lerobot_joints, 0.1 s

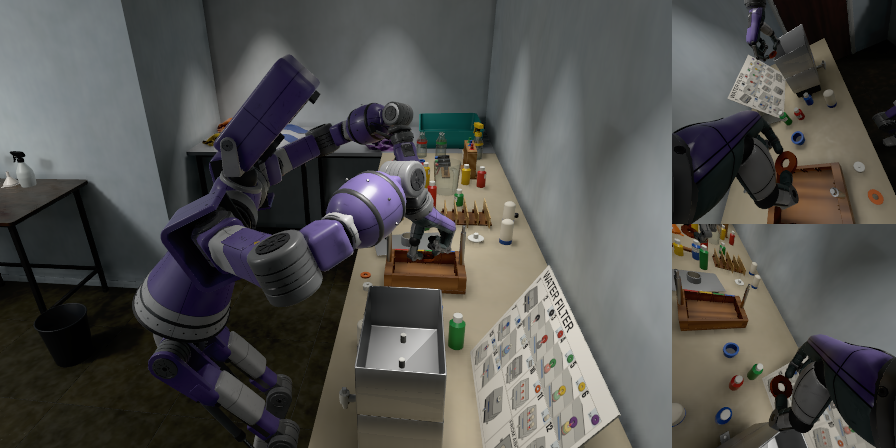R joints 140 60 -95 108 96 -72 20, 501 -200 309, -9 -6 -99, 86 49 -10, 16, tips 17 24 107, 17 67 108, 6 44 67, -10 42 59. L joints 122 54 -74 92 112 -86 -33, 500 198 308, -3 11 -99, -26 96 11, 16, tips 17 -25 107, 17 -68 108, 6 -45 64, -10 -42 57. Torso joints 432. Base. Camera 323 -1076 818, -2 90 -43, 100 0 -4
{"right_j1.pos": 140.4, "right_j2.pos": 59.9, "right_j3.pos": -95.2, "right_j4.pos": 108.0, "right_j5.pos": 96.2, "right_j6.pos": -72.2, "right_j7.pos": 19.9, "right_grip.pos": 17, "right_thumb_x.pos": 17.5, "right_thumb_y.pos": 24.5, "right_thumb_z.pos": 106.8, "right_index_x.pos": 17.1, "right_index_y.pos": 67.3, "right_index_z.pos": 108.1, "right_middle_x.pos": 6.4, "right_middle_y.pos": 43.6, "right_middle_z.pos": 67.2, "right_ring_x.pos": -9.8, "right_ring_y.pos": 42.0, "right_ring_z.pos": 59.4, "left_j1.pos": 122.4, "left_j2.pos": 54.1, "left_j3.pos": -74.0, "left_j4.pos": 91.8, "left_j5.pos": 112.4, "left_j6.pos": -85.7, "left_j7.pos": -33.1, "left_grip.pos": 17, "left_thumb_x.pos": 16.8, "left_thumb_y.pos": -24.6, "left_thumb_z.pos": 106.8, "left_index_x.pos": 17.5, "left_index_y.pos": -67.5, "left_index_z.pos": 108.1, "left_middle_x.pos": 6.0, "left_middle_y.pos": -44.7, "left_middle_z.pos": 64.1, "left_ring_x.pos": -10.0, "left_ring_y.pos": -42.0, "left_ring_z.pos": 56.9, "t1.pos": 431.7, "forward.pos": 0.0, "left.pos": 0.0, "turn_left.pos": 0.0}

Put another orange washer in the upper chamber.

{"right_j1.pos": 140.4, "right_j2.pos": 59.7, "right_j3.pos": -95.2, "right_j4.pos": 108.0, "right_j5.pos": 96.1, "right_j6.pos": -72.2, "right_j7.pos": 20.1, "right_grip.pos": 14, "right_thumb_x.pos": 17.5, "right_thumb_y.pos": 26.0, "right_thumb_z.pos": 106.0, "right_index_x.pos": 18.2, "right_index_y.pos": 63.5, "right_index_z.pos": 106.4, "right_middle_x.pos": 6.4, "right_middle_y.pos": 44.1, "right_middle_z.pos": 66.8, "right_ring_x.pos": -9.8, "right_ring_y.pos": 42.0, "right_ring_z.pos": 59.5, "left_j1.pos": 122.4, "left_j2.pos": 54.2, "left_j3.pos": -74.0, "left_j4.pos": 91.8, "left_j5.pos": 112.4, "left_j6.pos": -85.7, "left_j7.pos": -33.2, "left_grip.pos": 2, "left_thumb_x.pos": 16.8, "left_thumb_y.pos": -27.6, "left_thumb_z.pos": 105.0, "left_index_x.pos": 18.2, "left_index_y.pos": -63.1, "left_index_z.pos": 106.1, "left_middle_x.pos": 6.0, "left_middle_y.pos": -44.7, "left_middle_z.pos": 64.0, "left_ring_x.pos": -10.0, "left_ring_y.pos": -42.0, "left_ring_z.pos": 56.9, "t1.pos": 431.7, "forward.pos": -5.0, "left.pos": -31.0, "turn_left.pos": -1.8}
